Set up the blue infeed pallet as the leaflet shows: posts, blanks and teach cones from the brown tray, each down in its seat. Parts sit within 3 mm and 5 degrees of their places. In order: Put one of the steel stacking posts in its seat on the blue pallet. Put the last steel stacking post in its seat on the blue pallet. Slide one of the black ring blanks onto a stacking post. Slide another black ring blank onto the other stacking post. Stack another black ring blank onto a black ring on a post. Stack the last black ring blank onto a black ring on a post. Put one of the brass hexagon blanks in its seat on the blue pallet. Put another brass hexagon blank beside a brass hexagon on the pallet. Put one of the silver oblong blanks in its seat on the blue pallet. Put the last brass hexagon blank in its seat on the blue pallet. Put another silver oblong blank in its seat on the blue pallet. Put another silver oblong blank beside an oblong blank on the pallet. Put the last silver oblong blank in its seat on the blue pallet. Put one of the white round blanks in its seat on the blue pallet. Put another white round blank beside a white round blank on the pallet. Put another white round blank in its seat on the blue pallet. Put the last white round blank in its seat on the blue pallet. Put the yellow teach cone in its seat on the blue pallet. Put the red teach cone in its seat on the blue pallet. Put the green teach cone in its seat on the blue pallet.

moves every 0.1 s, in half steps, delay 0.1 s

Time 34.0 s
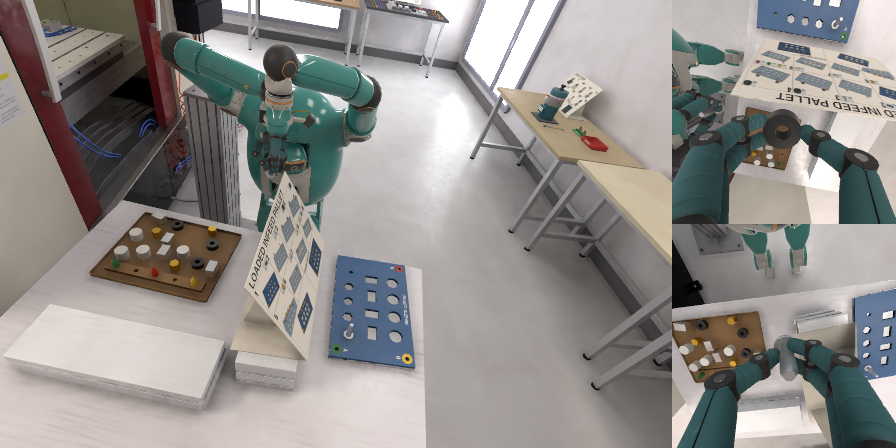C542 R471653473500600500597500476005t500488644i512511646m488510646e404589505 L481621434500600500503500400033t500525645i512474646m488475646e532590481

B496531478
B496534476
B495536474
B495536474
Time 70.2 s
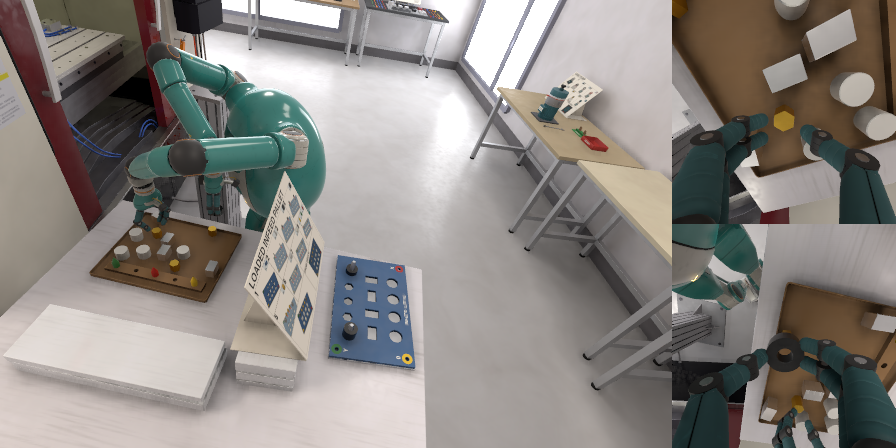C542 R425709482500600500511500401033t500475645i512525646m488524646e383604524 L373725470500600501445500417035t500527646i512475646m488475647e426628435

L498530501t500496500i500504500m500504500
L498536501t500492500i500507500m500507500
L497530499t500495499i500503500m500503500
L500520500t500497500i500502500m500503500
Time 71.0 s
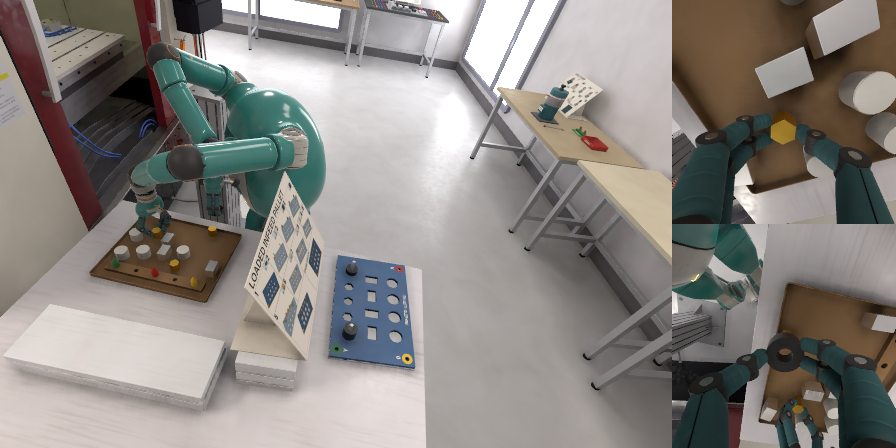C542 R425709482500600500511500401033t500475645i512525646m488524646e383604524 L373733470500600500444500417023t500520646i512479647m488481647e424633436

Lt500486495i500509497m500508496
Lt500489496i500508498m500508497
Li500508498
R500498500 L500498500t500490496i500509497
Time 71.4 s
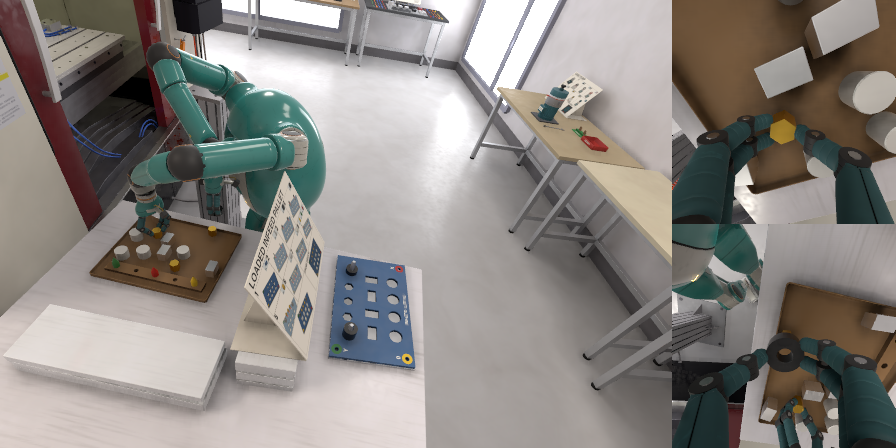C542 R425709482500600500511500401033t500475645i512525646m488524646e383604524 L373733470500600500444500417020t500519645i512480646m488483646e424633436

R496492500 L500484500t500489496m500507498
R490480504 L500464500
R483462506 L500434500i500510497
R474448507500502500500e482468535 L500410500m500508498
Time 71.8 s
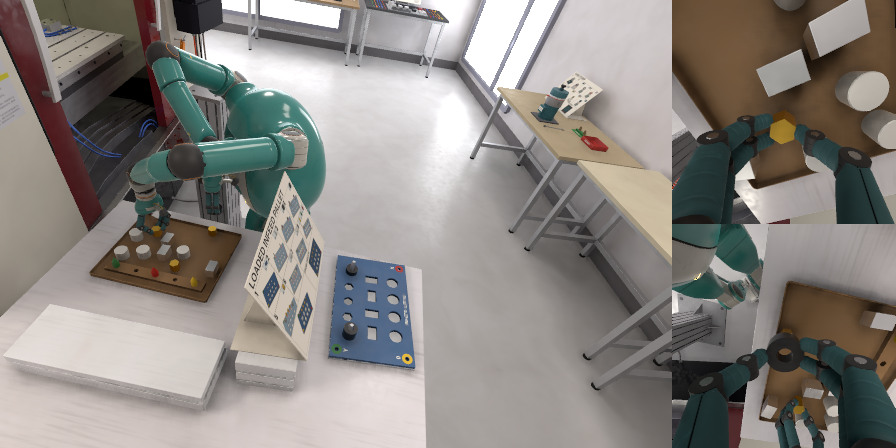C542 R424707482500600500511500401033t500475645i512525646m488524646e382603525 L373729470500600500444500417020t500519645i512480646m488483646e425630435

R468436509 L500394496499498498500t500488495i500511496
R464430511 L501390490499496498500t500486495i500512496m500509497
R464428511 L499390484500492500500m500510497e532438499
R464428511 L499394477500488500500
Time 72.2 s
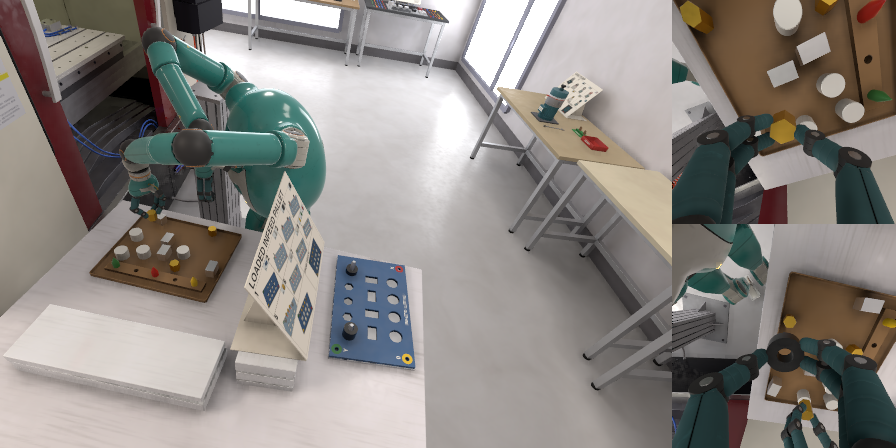C542 R417694484500600499510499400033t500475645i512525646m488524646e377596535 L373708469500600499445499416020t500518645i512480646m488483646e430618434

R463426509503502501500 L499392472500486500500
R463428509e484476546 L499392472499488498500
R464428511e488474545 L499392472499486498500
R464426511e487478546 L499392472500486500500
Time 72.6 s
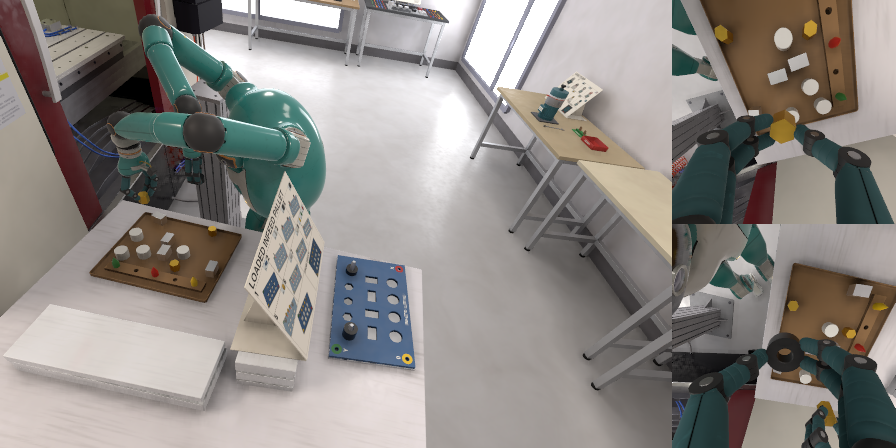C542 R408676486500600500509500400033t500475645i512525646m488524646e371589548 L373681463500600499454499411019t500518645i512480646m488483646e440605434

R464428511e488482541 L501396471500486500500
R463428509e491484539 L500394469500486500500
R463428509500502500500e495486536 L499394472499486498500e511478510
R463428509e495486534 L499392472499486498500e508472516
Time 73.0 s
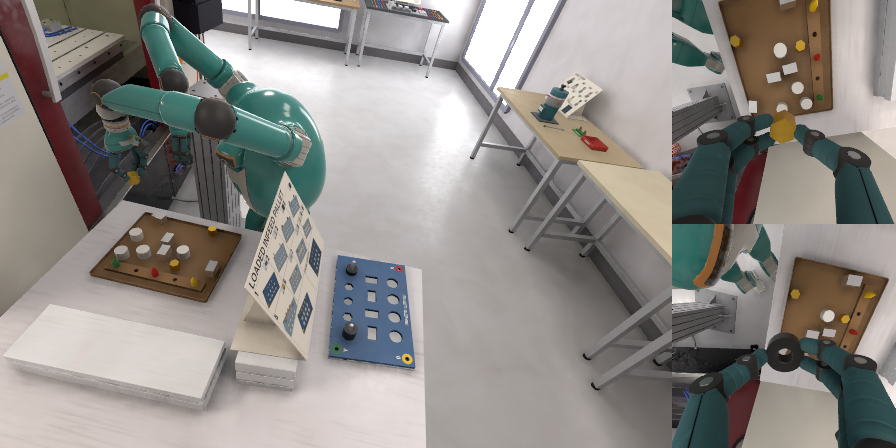C542 R401662489500600500509500400033t500475645i512525646m488524646e370587555 L373661457499600500463500407019t500518645i512480646m488483646e444598435

R463428509e498488530 L501396471499486498500e505468523
R463424509 L499386472498488501500
R466434510 L500396474500488500500
R472442508 L500402474500488500500
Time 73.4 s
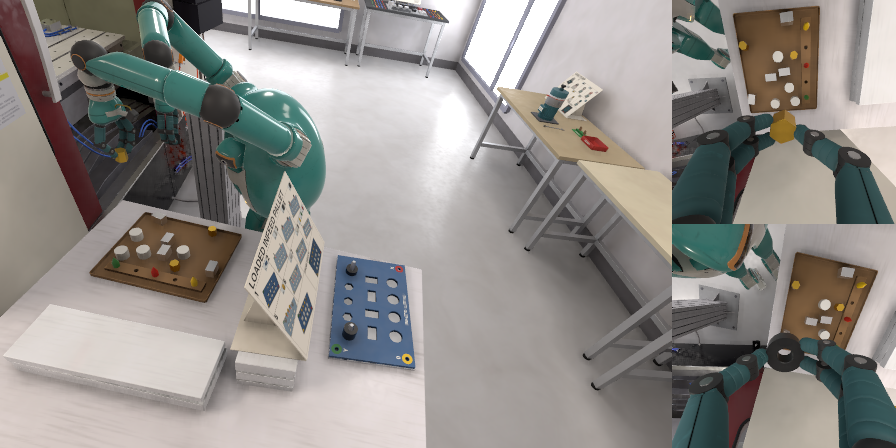C542 R392646491500600500508500400033t500475645i512525646m488524646e369584562 L373638451500600500473500404019t500518645i512480646m488483646e445593439

R480458506 L499426479500490500500
R486474504501502502500 L499454487499494498500
R494488502 L500478493
hold
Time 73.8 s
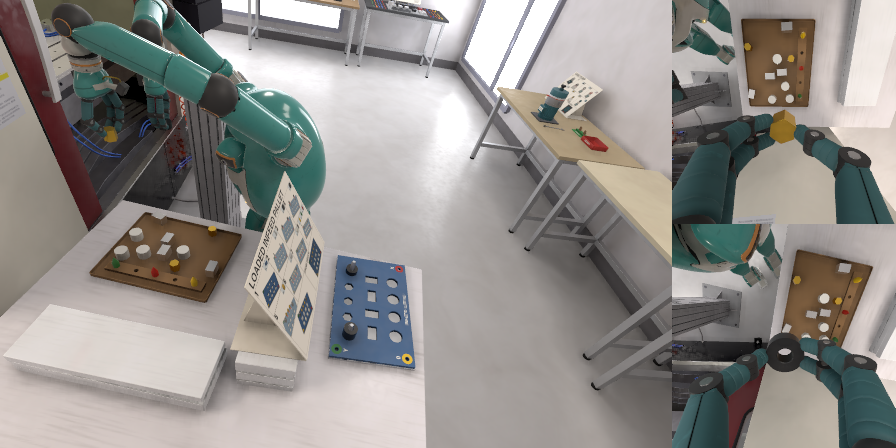C542 R388636492500600500507500400033t500475645i512525646m488524646e369583565 L373622447500600500480500402019t500518645i512480646m488483646e442590445

hold
hold
B500500501
B497502506
B493506516
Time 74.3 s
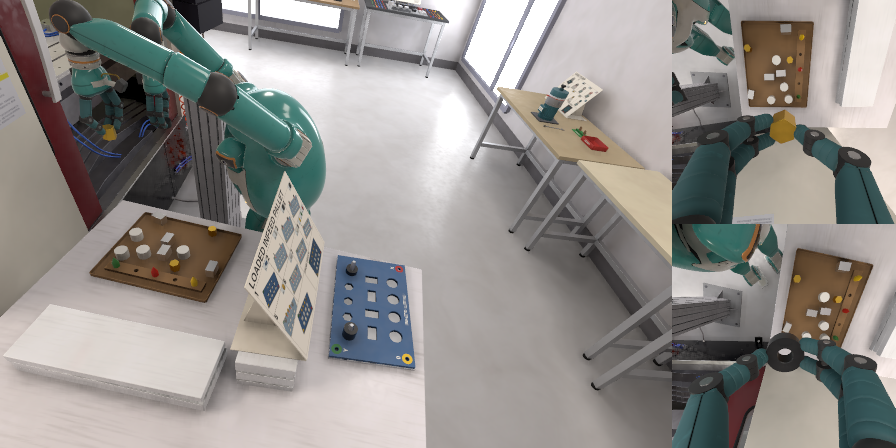C542 R388636492500600500507500400033t500475645i512525646m488524646e369583564 L373621446501600500480500402019t500518645i512480646m488483646e442589446

B487510528
B482513540
B478516550
B474519558
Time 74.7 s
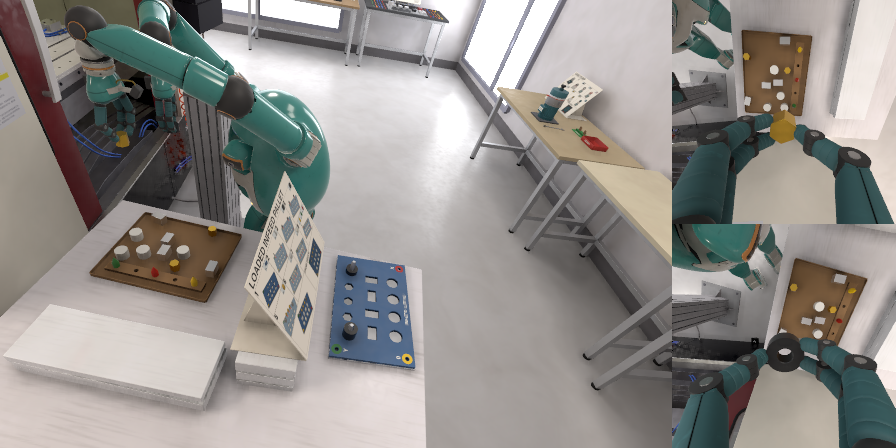C542 R397636486500600500515500401033t500475645i512525646m488524646e374583557 L387621440501600500488500401019t500518645i512480646m488483646e456589444

R500500500 B470521566
B467523572
B466524576
B465524577
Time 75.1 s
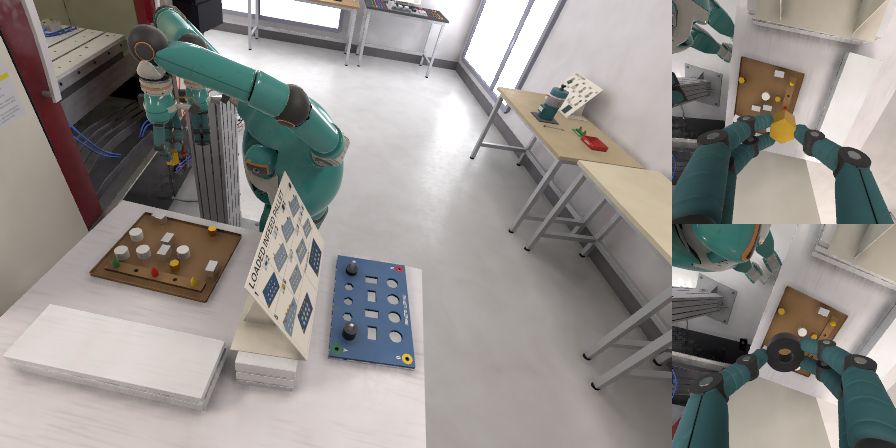C542 R425636476500600501533501406033t500475645i512525646m488524646e388583540 L423621428501600500507500400019t500518645i512480646m488483646e490589446

B464524577
B465523577
B467522573
B469521568
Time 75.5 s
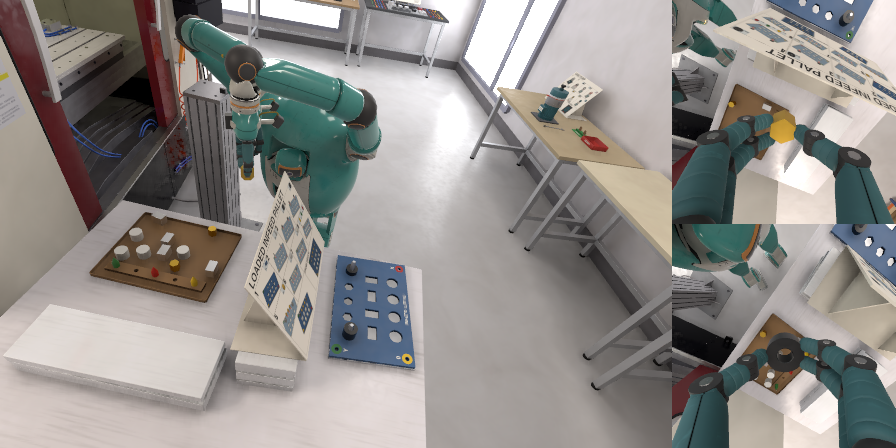C542 R464636470499600500557501418033t500475645i512525646m488524646e414583522 L475621424500600500533500405019t500518645i512480646m488483646e539589460

B472520562
B476517554
B481514544
B486511533
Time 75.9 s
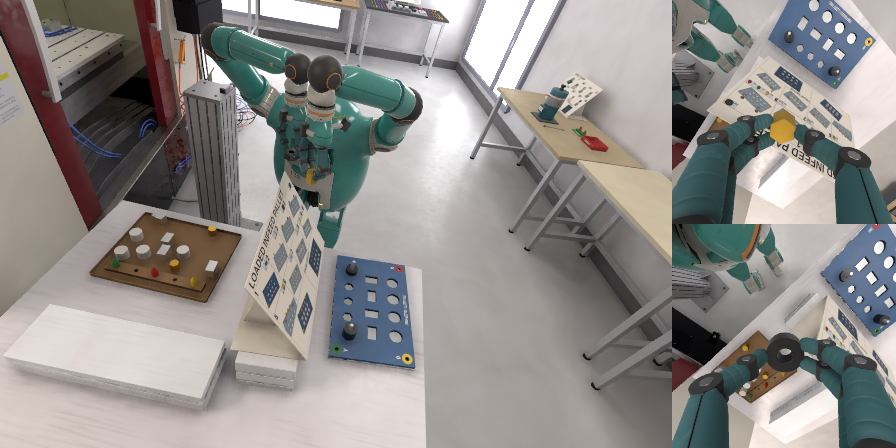C542 R491636473499600500570501429033t500475645i512525646m488524646e431583515 L510621429500600500549500413019t500518645i512480646m488483646e565589475

B491507521
B495504510
hold
hold
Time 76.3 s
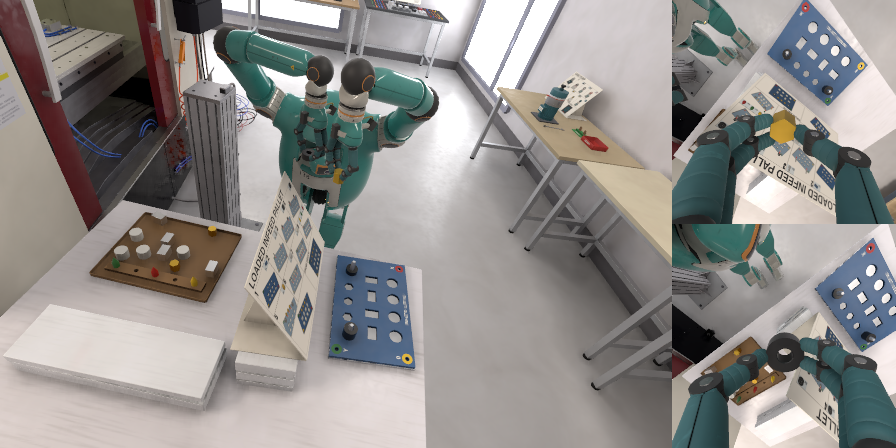C542 R499636474499600500574501433033t500475645i512525646m488524646e435583513 L521621432500600500553500415019t500518645i512480646m488483646e570589479

hold
hold
L501498502
hold
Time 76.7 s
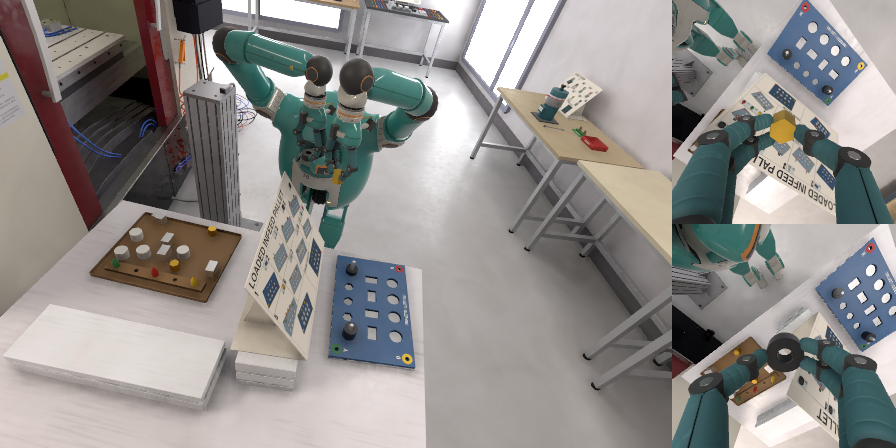C542 R498636474500600500574500433033t500475645i512525646m488524646e435583514 L520621431501600500553500415019t500518645i512480646m488483646e570589479

hold
hold
R507510496 L504514495500498500500
R516522492 L510532489500496500500
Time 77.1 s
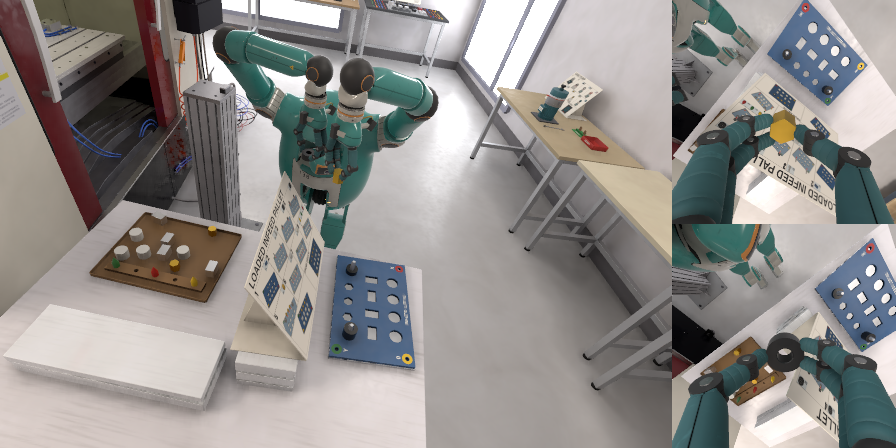C542 R499636474500600500574500433033t500475645i512525646m488524646e435583514 L520621432501600500553500416019t500518645i512480646m488483646e570589479

R531542485 L519560478500492500500
R541560479 L527582471500488500500
R548572475500502500500e540522465 L531596466501486502500
R552574474e546524464 L529598467499486503500
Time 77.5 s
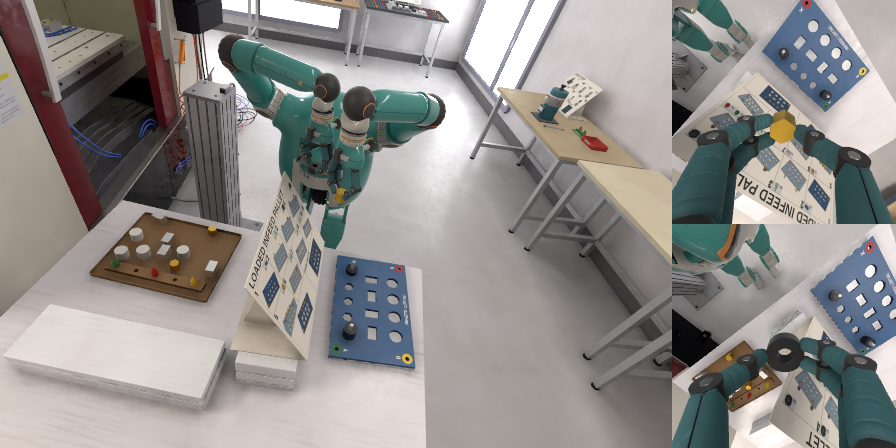C542 R506647471499600500574501433033t500475645i512525646m488524646e440586509 L524636427501600500559500419019t500518645i512480646m488483646e576593476

R552574474e551526465 L529598467498486501500
R552578474 L529598467500488500500
R551574472 L529596467500488500500
R551572472 L529594467498486501500
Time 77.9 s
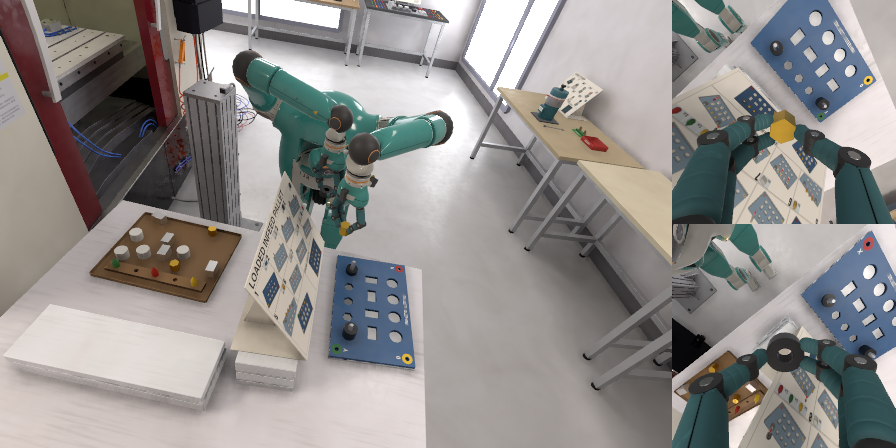C542 R517663465499600501574501432033t500475645i512525646m488524646e451592500 L531657419500600500567500426019t500518645i512480646m488483646e584602471

R552576474499502498500e556544472 L529600467500486500500e513538483
R552576474e558546475 L529600467501486502500i500513496m500509497e510540482
R554576473e559550477 L528598466498486501500
R551580472e559558477 L531602466500486500500
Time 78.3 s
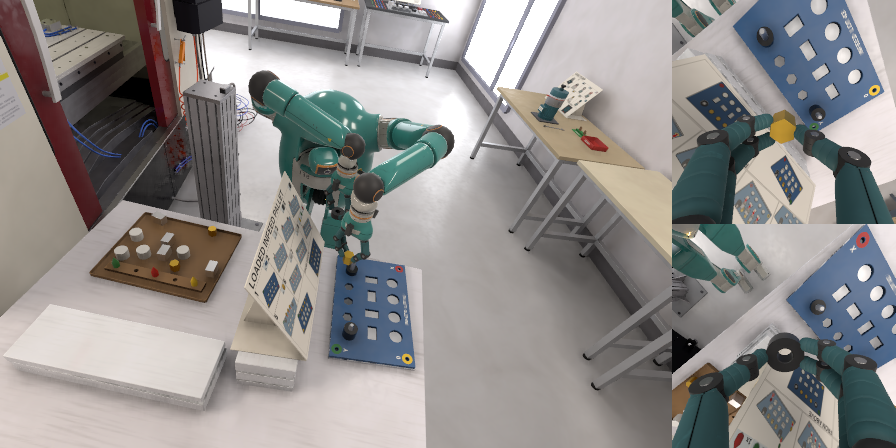C542 R529679459499600500573501432033t500475645i512525646m488524646e463602494 L537679412500600500574500433019t500518645i512480646m488483646e587610467

R551574472e560558483 L529596467500486500500
R552574474e561564485 L527598468500488500500
R552576474500502500500e563570491 L525602472498490501500
R549576473 L521604477498490501500
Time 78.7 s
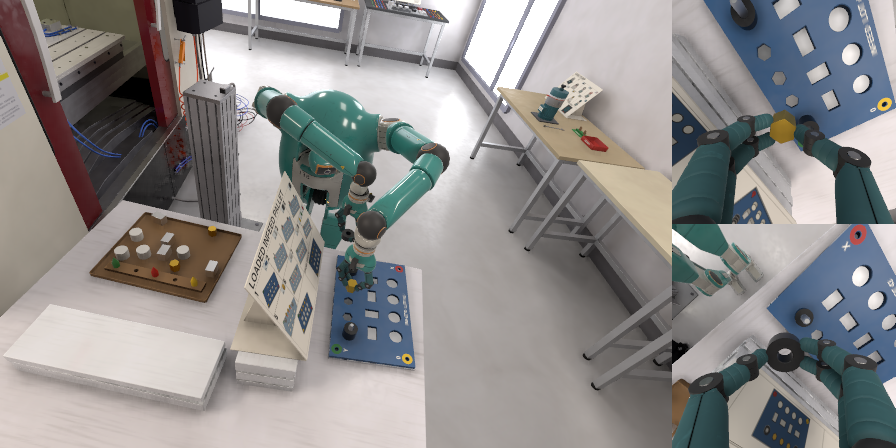C542 R540696453500600501573501431033t500475645i512525646m488524646e476615490 L543701405500600501580500441019t500518645i512480646m488483646e587622462

R543576478 L514600484498492501500
R533574484 L505596492
R518558491 L501574497
R507536496 L500548500
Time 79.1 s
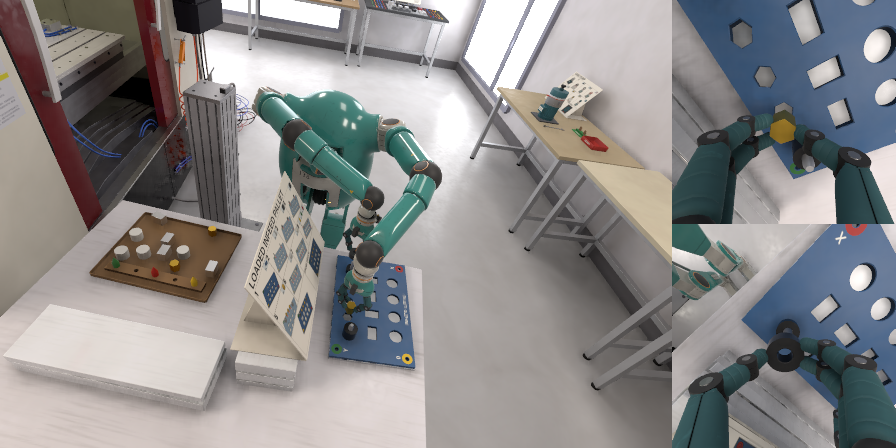C542 R548712449499600502572502431033t500475645i512525646m488524646e489632489 L546722402500600500583501444019t500518645i512480646m488483646e585635459

R502516499 L500522500
R501506502499500498500
hold
hold
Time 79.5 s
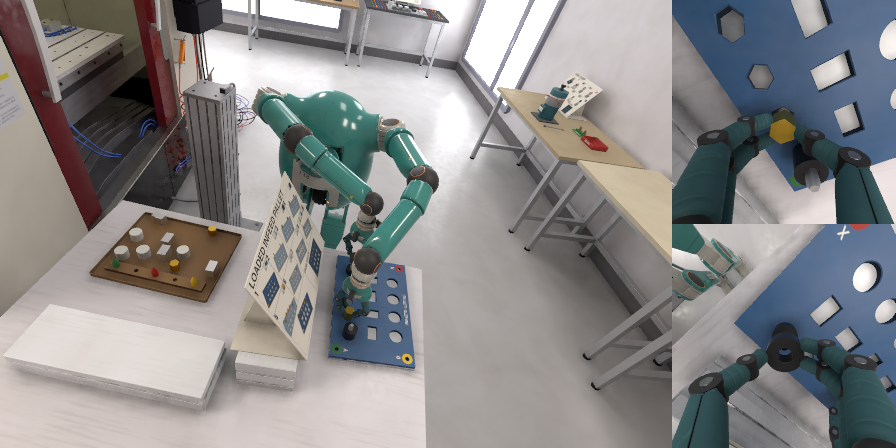C542 R549716449500600501572501431033t500475645i512525646m488524646e490636489 L546727402499600500583500444019t500518645i512480646m488483646e584639458

hold
R499502498497500499500
R499506498494500499500
R498510501496500498500
R498518501e500502500
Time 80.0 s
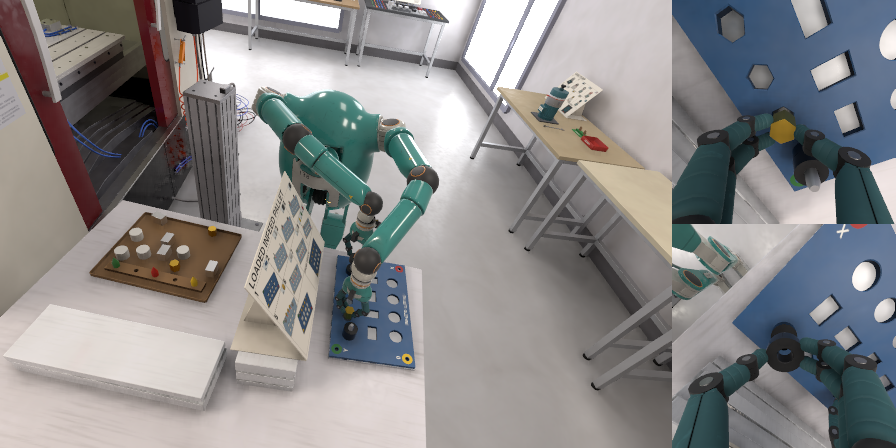C542 R549717448500600499572499431033t500475645i512525646m488524646e489635489 L546727402499600500583500444019t500518645i512480646m488483646e584639458

R500536500
R501550502 L500500500500498500500
R500544500 L500502500503490501500
R500526500 L500504500503484501500
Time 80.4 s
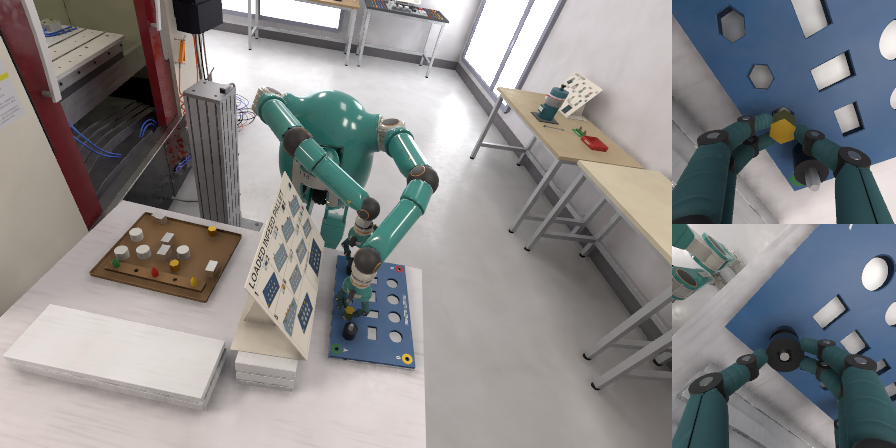C542 R549724449501600498572498431033t500475645i512525646m488524646e490639489 L546727402499600500583500444019t500518645i512480646m488483646e584639459

R500510500 L498508501501488502500
R500504500 L500514500
L500518500
L500518500
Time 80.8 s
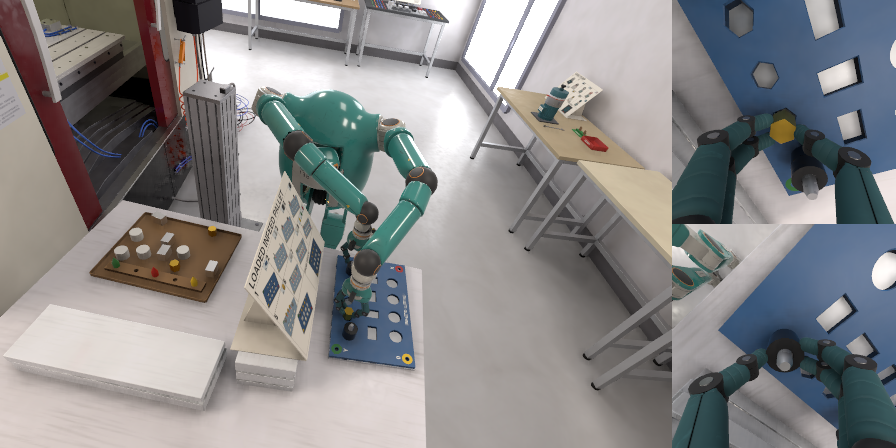C542 R549727448501600498572498431032t500475645i512524646m488524646e490641489 L546729402499600501587502451019t500518645i512480646m488483646e583640458

L500510500
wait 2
Rt500512497i500490498m500490497 Lt500490497i500510497m500506498
R500502500t500504499i500497499m500496499 Lt500497499i500504499m500502499
Rt500499500i500501500m500501500 Lt500501500i500499500m500499500
R500500500t500498500i500502500m500502500 L500498500t500502500i500498500m500498500
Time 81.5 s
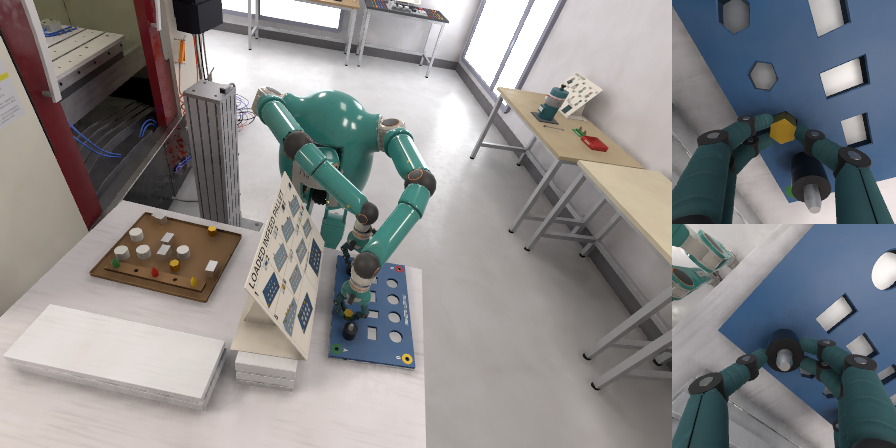C542 R549727448501600498572498431035t500473645i512525646m488525646e490641489 L546731402499600501587502451021t500520645i512480647m488483646e583642458

R500484500t500497500i500503500m500503500 L502490499t500503500i500497500m500496500
R498462501t500496500i500504500m500504500 L502476499t500504500i500496500m500495500
R493430504501500502500t500496500i500505500m500505500e488446500 L499450498t500504500i500496500m500494500
R487408513504498502500t500499500i500501500m500501500e481430503 L499432498499500498500i500498500
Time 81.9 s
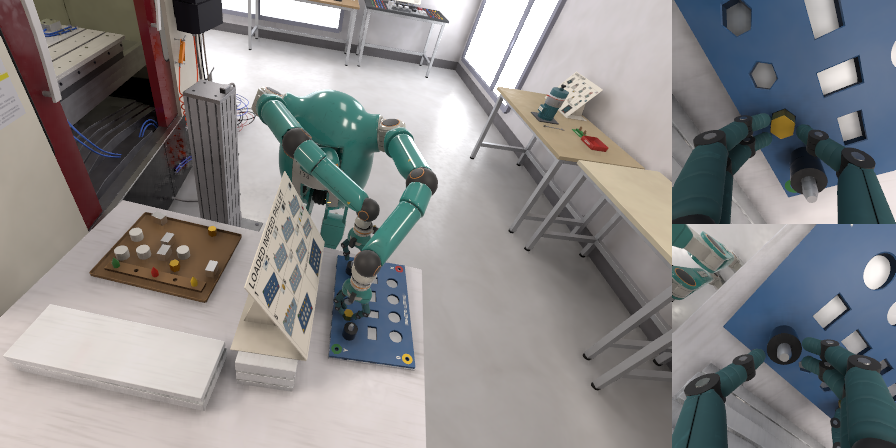C542 R548721449501600498572498431041t500470645i512529646m488528646e489639489 L546728402499600501587502451028t500523645i512476647m488479646e584640458

R472404523503494501500t500506499i500495500m500496500e458416501 L500426500
R454408536503490501500t500503500i500497500m500497500 L500428500501500497500m500499500
R442418546503490501500t500504500i500497500m500497500 L498448501
R437424550501488502500t500510498i500492499m500492499 L497466499
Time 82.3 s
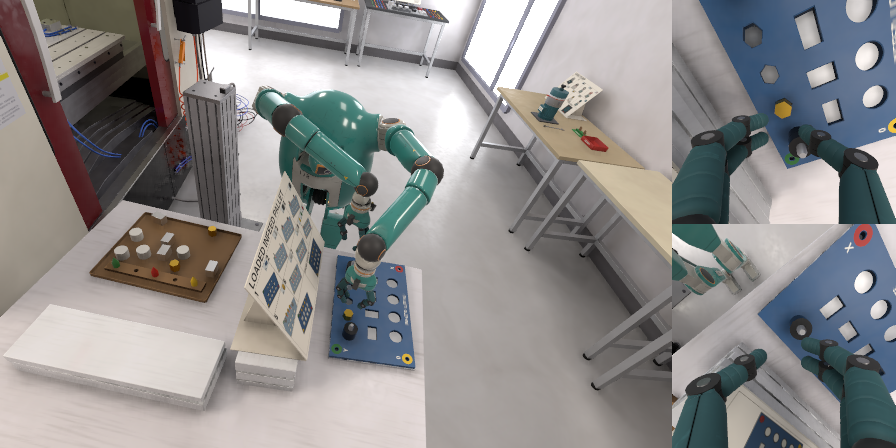C542 R541701455500600499576499435037t500472645i512527646m488527646e480621489 L546712402500600500587500451033t500525645i512475647m488475647e585631460

R433424552501488502500t500502500i500498500m500498500e424422518 L500484500
R433426552503488501500t500498501i500500501m500501501e423428525
R436426552503488501500i500503501m500503501
R435426551501486502500i500502500
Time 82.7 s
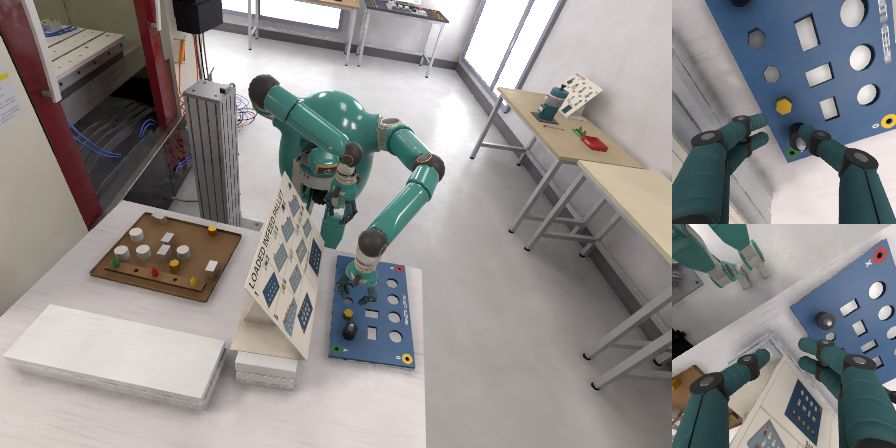C542 R527685466500600499581499442032t500475645i512524647m488524646e463604493 L546709402500600501587500451033t500525645i512475647m488475647e585629460

R433426552501486502500t500499500
R431426551503488501500e422454542
R428430548503488501500e423462544
R420438541503486501500e417474545
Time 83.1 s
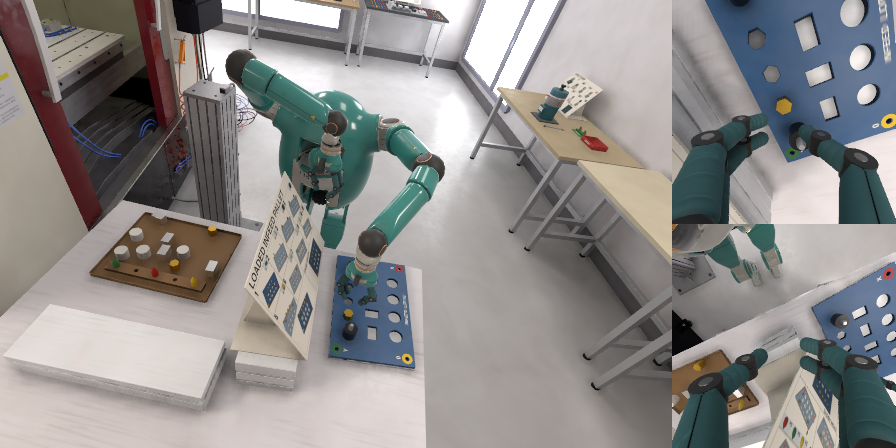C542 R513668477500600499587499450035t500473646i512525646m488525647e446593501 L546709402500600501587500451033t500525645i512475647m488475647e585629460

R409456524501482502500e410490541
R398478508501482502500e410506538
R394510486503484501500e411526523
R398528470503486501500e421536517
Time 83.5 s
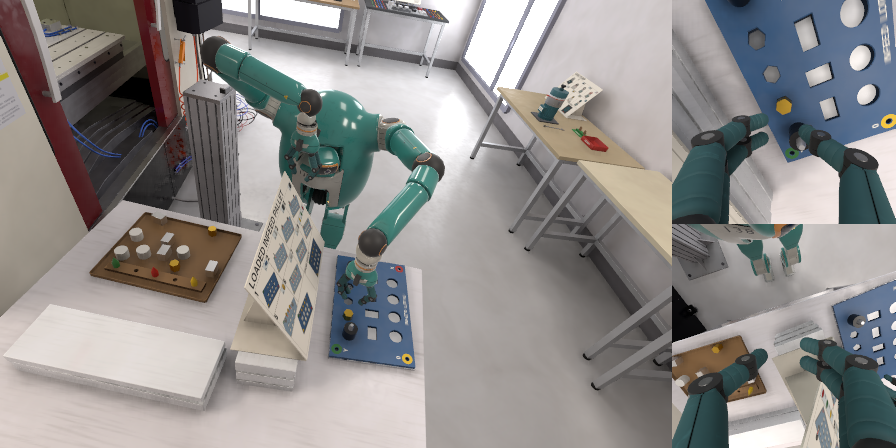C542 R492661481500600499592499461035t500473646i512525646m488525647e427590510 L546710402500600501587500451033t500525645i512475647m488475647e585629460

R406540460501486502500e435540513
R411546457500486500500e444542509
R413548456500486500500
R410550455500488500500
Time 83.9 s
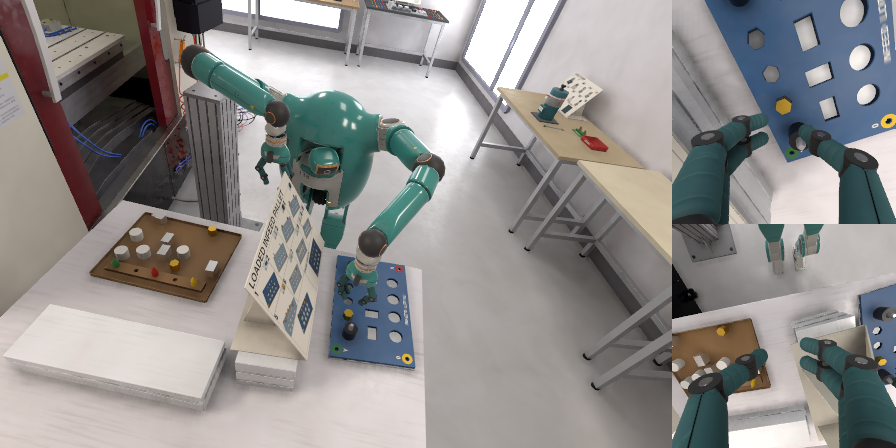C542 R472669472500600500596500471035t500473646i512525646m488525647e411598514 L546709402500600500587500451033t500525645i512475647m488475647e585629460

R412552454500488500500
R412548454498488501500
R412546454498488501500e470532509
R412546454500488500500e477530505
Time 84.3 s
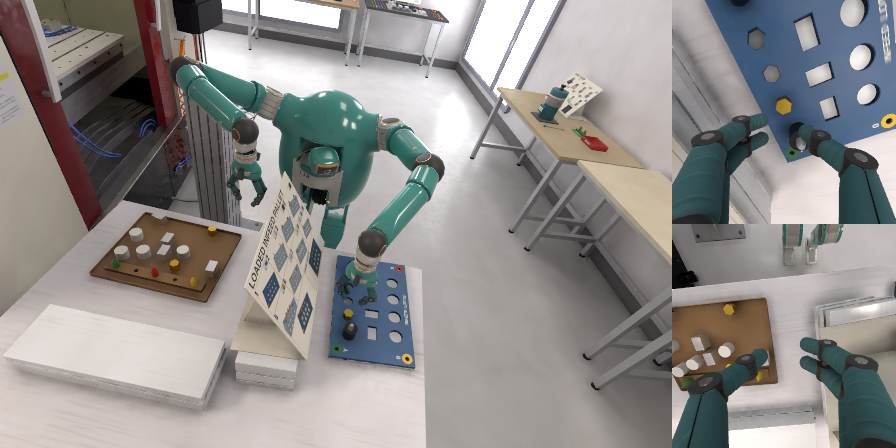C542 R452681463500600500598500480035t500473646i512525646m488525647e401608516 L546709402500600501587500451033t500525645i512475647m488475647e585629460

R413548456500488500500e478536502
R412548454498486501500e481534503
R412550454498486501500e486534497
R411550452498488501500e490536492
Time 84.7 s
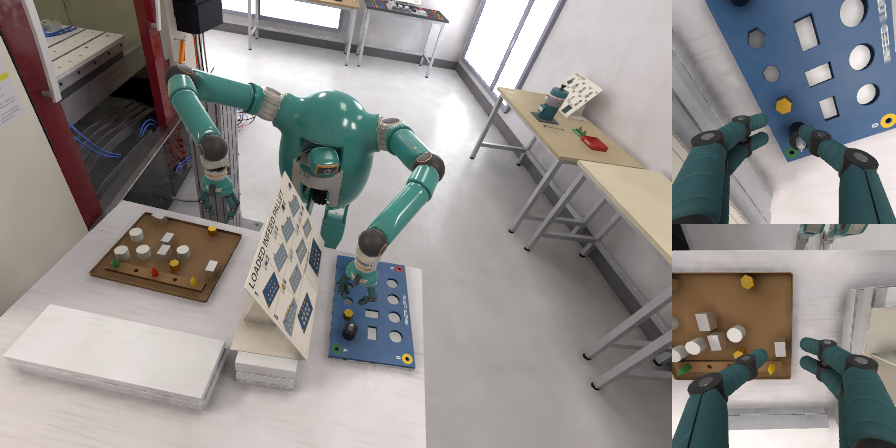C542 R432691453500600500599500490035t500473646i512525646m488525647e397615517 L546709402500600500587500451033t500525645i512475647m488475647e585629460

R412550454498488501500e493538488
R412546454498486501500e498536485
R413552456500488500500
R417554455498488501500
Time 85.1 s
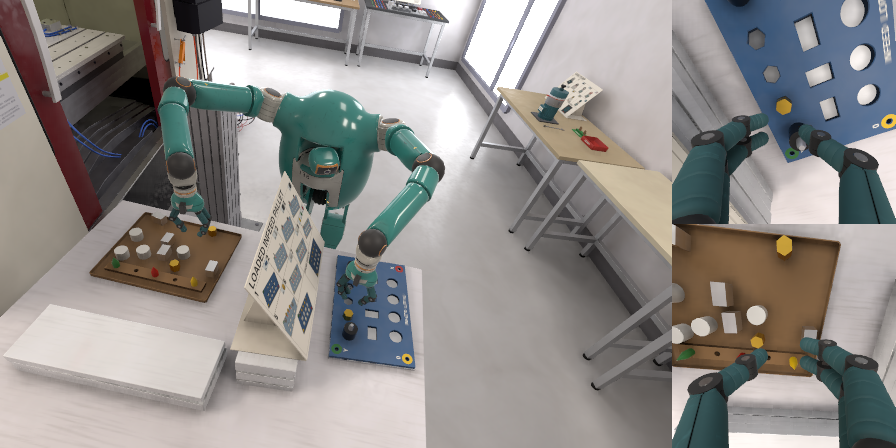C542 R413702443500600500600500499035t500473646i512525646m488525647e395623514 L546709402500600501587500451033t500525645i512475647m488475647e585629460

R433570465498490501500
R452580473498494501500
R476568484498496501500
R491548494e505522490
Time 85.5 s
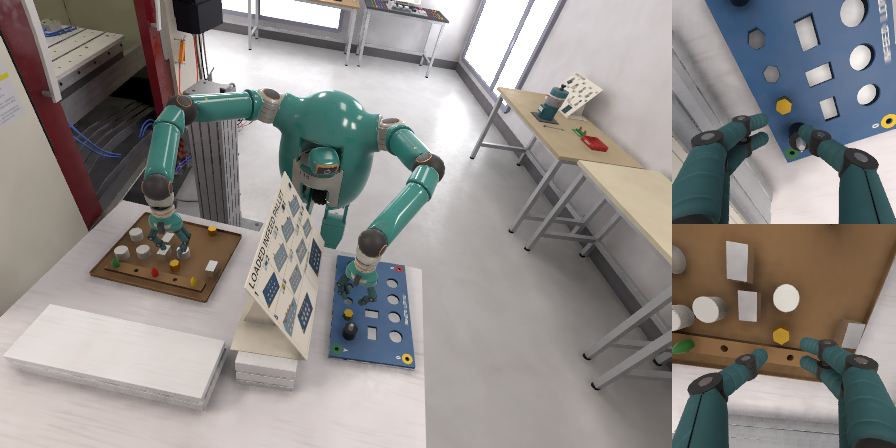C542 R400717437500600501600500505035t500473646i512525646m488525647e397635509 L546709402500600501587500451033t500525645i512475647m488475647e585629460

R500524500
hold
R500500500
hold
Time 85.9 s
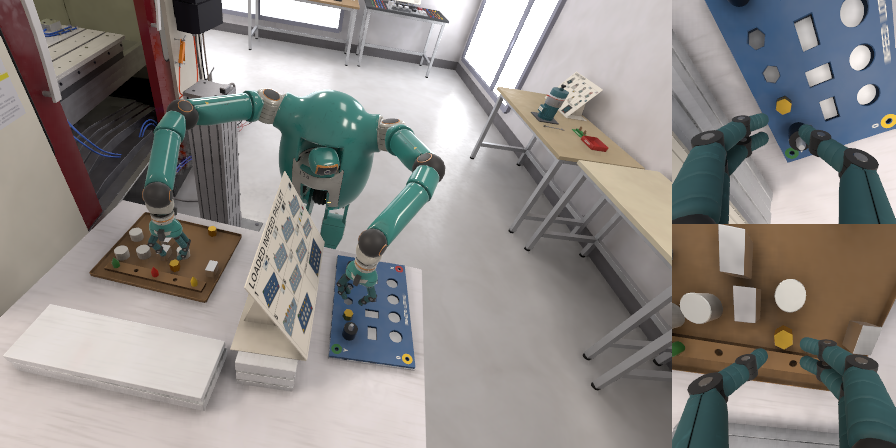C542 R399722436500600500600500506035t500473646i512525646m488525647e397638507 L546709402500600501587500451033t500525645i512475647m488475647e586629460

hold
hold
hold
R500510500
R499522498
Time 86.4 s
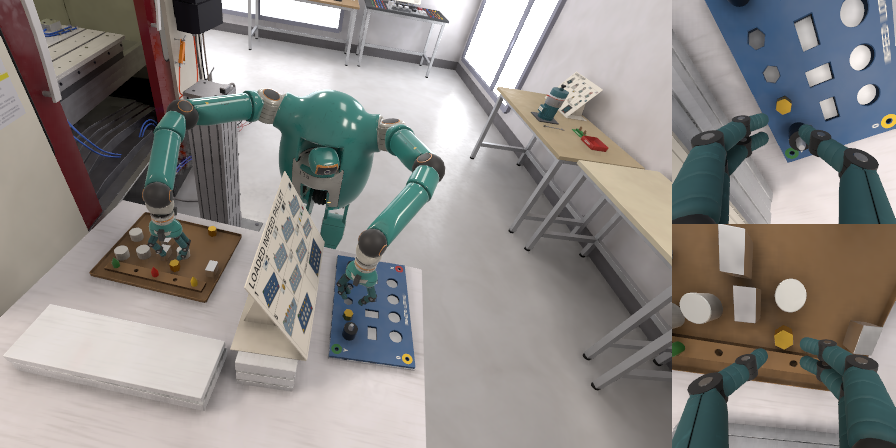C542 R399723436500600500600500506035t500473646i512525646m488525647e397639507 L546709402500600501587500451033t500525645i512475647m488475647e585629460

R499540498
R499550498500502500500t500504500i500496500m500496500
R500546500t500508500i500493500m500493500
R500530500t500504499i500497499m500496499
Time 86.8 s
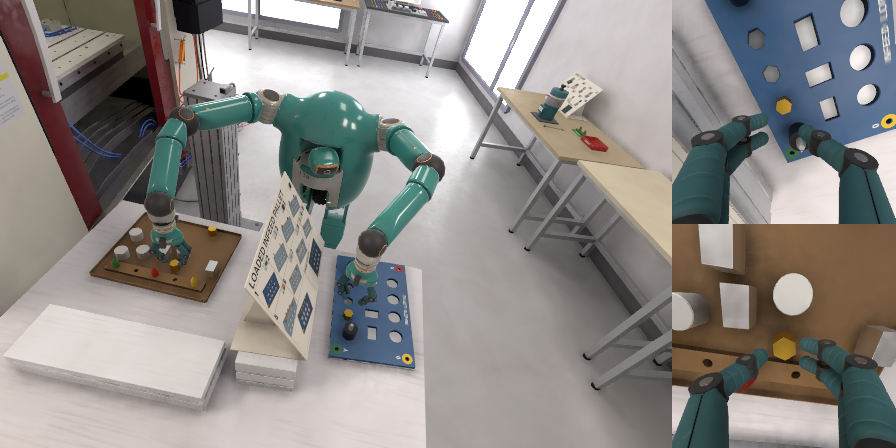C542 R399731436500600500600500505032t500475646i512524646m488524647e398643506 L546709402500600501587500451033t500525645i512475647m488475647e585629460

Rt500503500i500498500m500497500
R500504500t500505500i500501500m500495500
Rt500504500m500496500
Rt500501500i500499500m500499500
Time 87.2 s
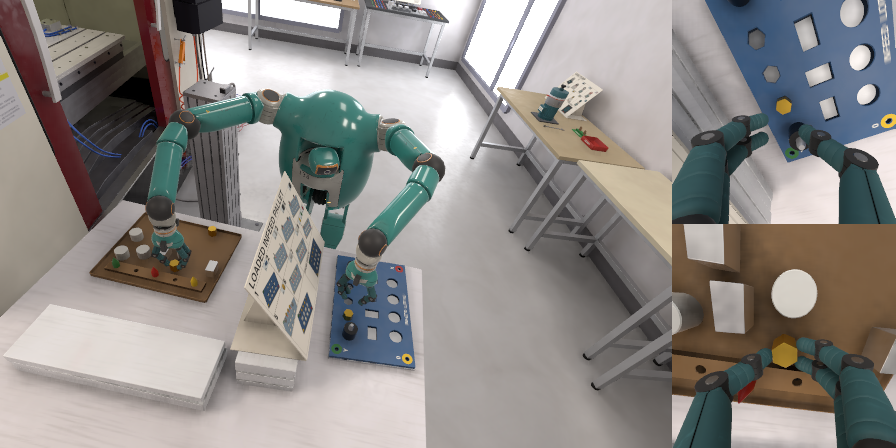C542 R399734436500600500600500505023t500480646i512522646m488519647e399645505 L546709402500600501587500451033t500525645i512475647m488475647e585629460

Rt500505498i500494499m500496498
Rt500511495i500491497m500491496
Rt500515494i500489497m500489496
Rm500491497
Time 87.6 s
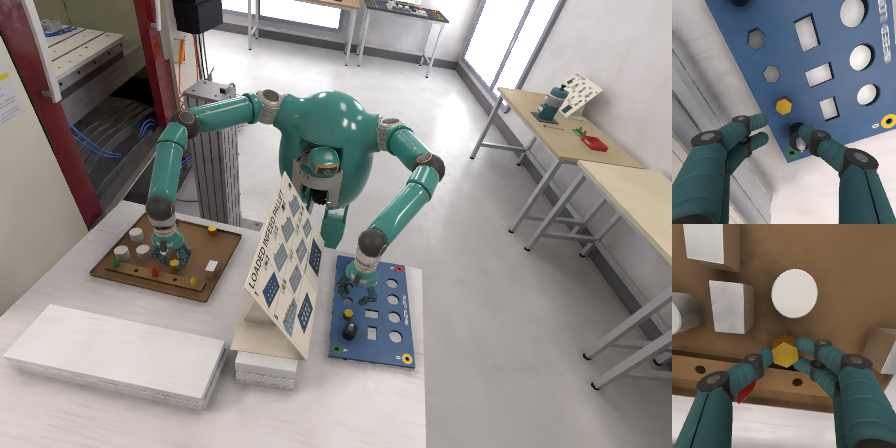C542 R399734436500600500600500505020t500482645i512521646m488516645e399646505 L546709402500600501587500451033t500525645i512475647m488475647e585629460

R500498500i500488497
R500486500
R500468500i500488496
R500438500e495460508
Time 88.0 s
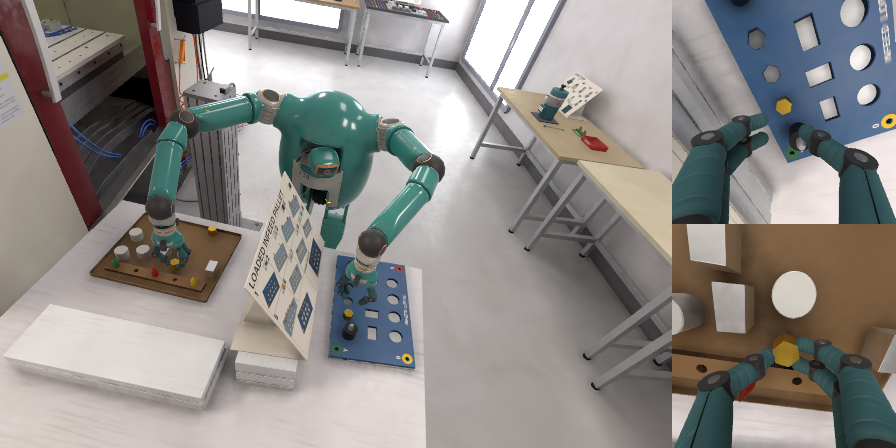C542 R399732436500600500600500505018t500483644i512521647m488515645e398645506 L546709402500600501587500451033t500525645i512475647m488475647e585629460

R501414502e495448510
R508398505e492442517
R515400512e491444523
R530404521e490444525
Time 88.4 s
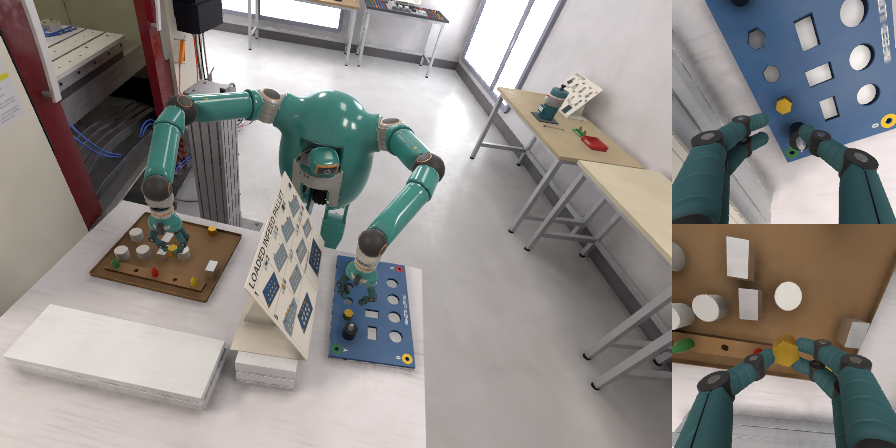C542 R400713437500600500600500505018t500483644i512521646m488515645e397635509 L546709402500600501587500451033t500525645i512475647m488475647e585629460

R543408530e490446530
R550416537502502499500e491450531
R554416537e495452529
R557420537502502499500e497456525
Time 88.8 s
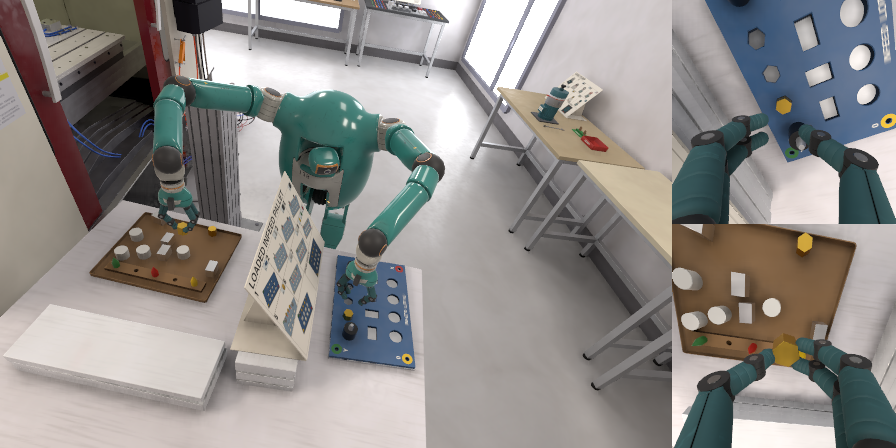C542 R409694444500600499600500504018t500483644i512521646m488515645e395623515 L546709402500600501587500451033t500525645i512475647m488475647e585629460

R557422537e499460524
R556422540502502499500e502462522
R556416540
R556420540
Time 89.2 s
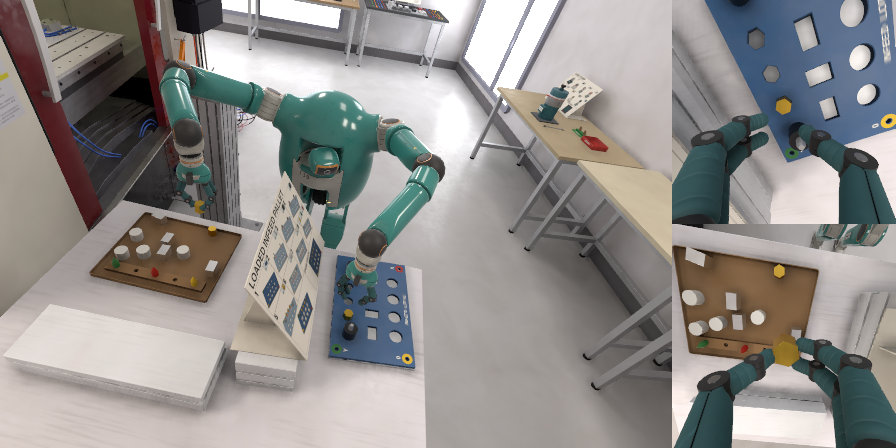C542 R422676452500600499600500503018t500483644i512521646m488515645e394614521 L546709402500600500587500451033t500525645i512475647m488475647e586629460

R555422538503502501500
R557420537
R558420539500502500500e517458513
R558420539
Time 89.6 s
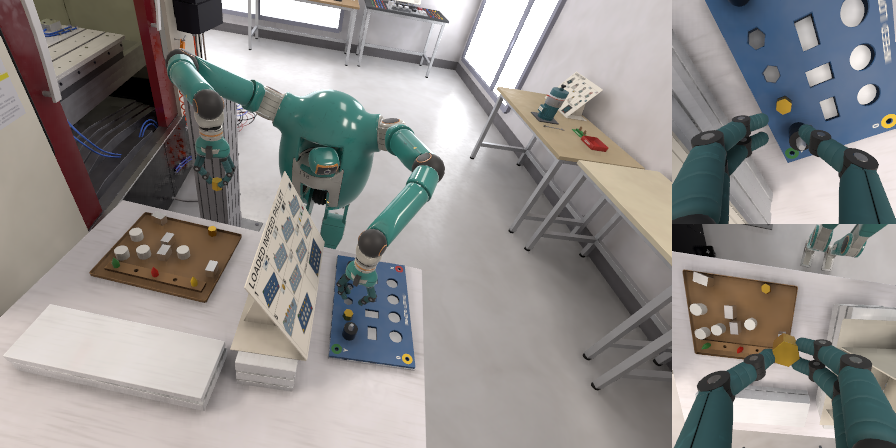C542 R434659460500600500600500502018t500483644i512521646m488515645e396607524 L546709402500600501587500451033t500525645i512475647m488475647e585629460

R555420538502502499500
R554422537i500487495m500494498
R550428534500502500500
R540444526
